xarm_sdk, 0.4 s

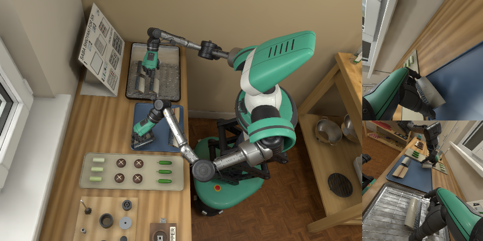R 539 -258 88, -14 4 -99, 27 96 0, 72, tips 15 -12 123, 15 105 124, 6 44 74, -10 40 63, -21 39 57. L 584 113 44, -12 31 -94, -96 -28 3, 62, tips 15 6 125, 15 -98 126, 6 -44 67, -10 -41 60, -22 -41 54. Base. Camera 559 724 1191, -12 -53 -84, -99 3 12
right.set_servo_cartesian([539.2, -257.8, 88.1, -179.9, -8.6, 164.3])
right.set_gripper_position(634)
right.move_thumb(14.7, -12.2, 123.0)
right.move_index(14.6, 104.7, 124.0)
right.move_middle(6.1, 43.9, 73.6)
right.move_ring(-10.0, 40.1, 63.2)
right.move_little(-21.5, 39.0, 57.4)
left.set_servo_cartesian([584.1, 112.8, 44.1, 178.3, 19.3, -74.3])
left.set_gripper_position(545)
left.move_thumb(15.1, 5.7, 124.9)
left.move_index(14.6, -97.8, 126.0)
left.move_middle(6.4, -44.0, 67.3)
left.move_ring(-9.6, -41.1, 60.2)
left.move_little(-21.6, -40.6, 54.2)
base.move(0.0, 0.0, 0.0)

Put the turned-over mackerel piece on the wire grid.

right.set_servo_cartesian([531.3, -352.0, 112.3, -179.9, -1.8, 165.3])
right.set_gripper_position(630)
right.move_thumb(14.8, -11.7, 123.3)
right.move_index(15.6, 105.4, 123.7)
right.move_middle(6.1, 43.9, 73.8)
right.move_ring(-10.0, 40.1, 65.8)
right.move_little(-21.5, 39.0, 59.9)
left.set_servo_cartesian([573.1, 82.3, 91.5, 177.8, 18.7, -84.6])
left.set_gripper_position(407)
left.move_thumb(15.1, -12.7, 128.0)
left.move_index(15.2, -80.6, 128.2)
left.move_middle(6.4, -45.0, 64.0)
left.move_ring(-10.6, -42.8, 57.0)
left.move_little(-21.7, -41.6, 52.1)
